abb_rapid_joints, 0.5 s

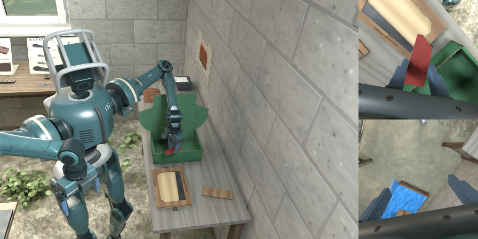R joints -20 132 35 108 -50 86 -143, 388 -284 1248, 0 0 -100, 0 100 0, 110. L joints 59 99 -88 135 -108 65 -62, 249 375 952, 2 -1 -100, -98 21 -2, 38. Torso joints 494. Base. Camera 1001 -622 2064, -47 65 -59, 78 62 6
T_ROB_R: MoveAbsJ [-19.8,131.9,35.1,108.4,-50.4,85.5,-143.1], vmax, fine, tool0;
T_ROB_R: g_MoveTo 110.0;
T_ROB_L: MoveAbsJ [58.6,99.2,-88.1,135.4,-108.3,65.2,-62.2], vmax, fine, tool0;
T_ROB_L: g_MoveTo 37.7;
Set_torso [494.2];
Set_base [0.0,0.0,0.0];

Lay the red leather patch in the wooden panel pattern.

T_ROB_L: MoveAbsJ [46.1,78.7,-96.7,122.2,-128.9,55.6,-78.3], vmax, fine, tool0;
T_ROB_L: g_MoveTo 33.0;
